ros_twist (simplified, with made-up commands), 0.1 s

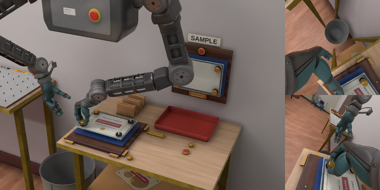R 34 101 73, 0 0 -100, 35 94 0, 17, tips 15 29 124, 23 61 125, 6 61 125, -10 40 65. L 89 241 94, 0 -87 -50, 0 -50 87, 96, tips 15 12 123, 24 -106 124, 6 -106 125, -10 -41 66. Base. Camera -1231 -764 1025, 80 36 -47, 42 -91 1

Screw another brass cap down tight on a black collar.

right_twist: {linear: {x: 0.000, y: 0.000, z: 0.000}, angular: {x: 0.00, y: 0.00, z: -0.52}}
right_gripper: {position: 0.000}
right_thumb: {thumb_x: 0.007, thumb_y: 0.065, thumb_z: -0.043}
right_index: {index_x: -0.006, index_y: -0.037, index_z: -0.017}
right_middle: {middle_x: -0.001, middle_y: -0.032, middle_z: -0.023}
right_ring: {ring_x: 0.000, ring_y: 0.000, ring_z: 0.000}
left_twist: {linear: {x: 0.000, y: 0.000, z: 0.000}, angular: {x: 0.00, y: 0.00, z: 0.00}}
left_gripper: {position: 0.096}
left_thumb: {thumb_x: 0.000, thumb_y: 0.000, thumb_z: 0.000}
left_index: {index_x: 0.000, index_y: 0.000, index_z: 0.000}
left_middle: {middle_x: 0.000, middle_y: 0.000, middle_z: 0.000}
left_ring: {ring_x: 0.000, ring_y: 0.000, ring_z: 0.000}
cmd_vel: {linear: {x: 0.000, y: 0.000}, angular: {z: 0.00}}
